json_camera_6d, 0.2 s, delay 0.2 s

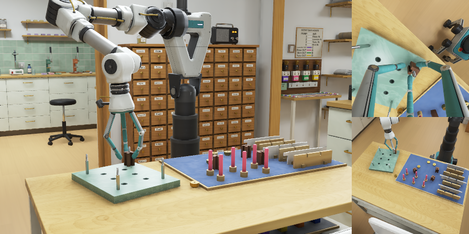R -161 123 1292, 7 98 19, 80 -17 58, 38, tips 0 -23 198, 23 12 199, -24 12 199. Base. Camera 1145, 0 -99 -16
{"arm": {"position": [-0.161, 0.123, 1.292], "rotation": [-0.598, -0.110, 0.794, 0.798, -0.171, 0.578], "gripper": 0.038, "thumb": [0.000, -0.023, 0.198], "index": [0.023, 0.012, 0.199], "middle": [-0.024, 0.012, 0.199]}, "base": [0.000, 0.000, 0.000]}

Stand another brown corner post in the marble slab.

{"arm": {"position": [-0.125, 0.083, 1.287], "rotation": [-0.591, -0.111, 0.799, 0.803, -0.170, 0.571], "gripper": 0.044, "thumb": [0.000, -0.027, 0.199], "index": [0.025, 0.014, 0.199], "middle": [-0.025, 0.014, 0.200]}, "base": [0.000, 0.000, 0.000]}
